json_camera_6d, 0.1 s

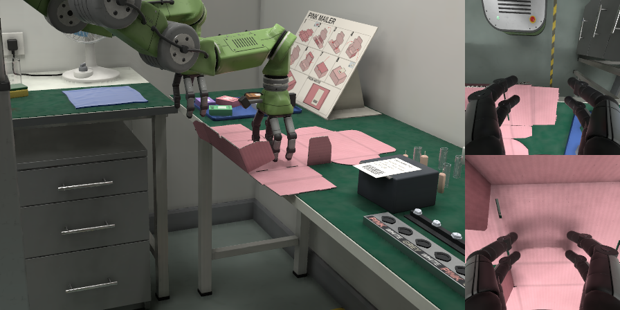R 97 -14 1596, -2 95 32, -39 -31 87, 79, tips 19 -47 147, 18 47 146, -18 48 147, -18 -48 146. L -113 -126 1754, -1 95 32, -39 -30 87, 80, tips 18 48 147, 18 -48 147, -18 -47 147, -18 47 147. Base. Camera 1281, 2 -95 -32
{"right": {"position": [0.097, -0.014, 1.596], "rotation": [-0.919, 0.108, -0.379, -0.393, -0.306, 0.867], "gripper": 0.079, "thumb": [0.019, -0.047, 0.147], "index": [0.018, 0.047, 0.146], "middle": [-0.018, 0.048, 0.147], "ring": [-0.018, -0.048, 0.146]}, "left": {"position": [-0.113, -0.126, 1.754], "rotation": [-0.920, 0.114, -0.375, -0.391, -0.302, 0.869], "gripper": 0.080, "thumb": [0.018, 0.048, 0.147], "index": [0.018, -0.048, 0.147], "middle": [-0.018, -0.047, 0.147], "ring": [-0.018, 0.047, 0.147]}, "base": [0.000, 0.000, 0.000]}

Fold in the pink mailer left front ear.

{"right": {"position": [0.098, 0.005, 1.603], "rotation": [-0.919, 0.111, -0.377, -0.393, -0.306, 0.867], "gripper": 0.079, "thumb": [0.019, -0.048, 0.147], "index": [0.018, 0.047, 0.146], "middle": [-0.018, 0.048, 0.147], "ring": [-0.018, -0.047, 0.146]}, "left": {"position": [-0.110, -0.093, 1.766], "rotation": [-0.920, 0.117, -0.374, -0.391, -0.303, 0.869], "gripper": 0.080, "thumb": [0.018, 0.048, 0.147], "index": [0.018, -0.048, 0.147], "middle": [-0.018, -0.048, 0.147], "ring": [-0.018, 0.047, 0.147]}, "base": [0.000, 0.000, 0.000]}
